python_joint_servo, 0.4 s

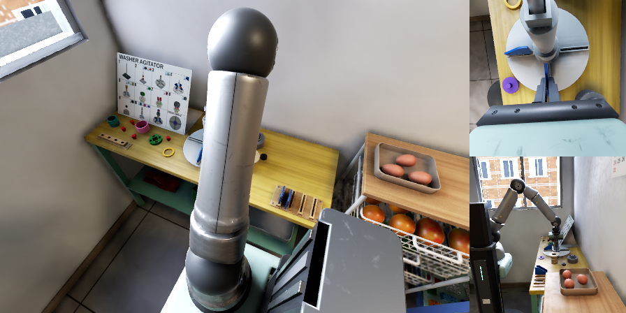R joints 82 27 7 115 27 37 83, 229 -444 107, 34 1 -94, 0 -100 -1, 4. Torso joints 426. Camera -37 80 712, 25 -58 -77, -92 -40 0
arm.servo_j([1.423, 0.478, 0.123, 1.999, 0.478, 0.641, 1.441])
arm.gripper.move(0.004)
torso.move(0.426)

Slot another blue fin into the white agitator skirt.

arm.servo_j([1.429, 0.501, 0.132, 2.008, 0.496, 0.603, 1.417])
arm.gripper.move(0.000)
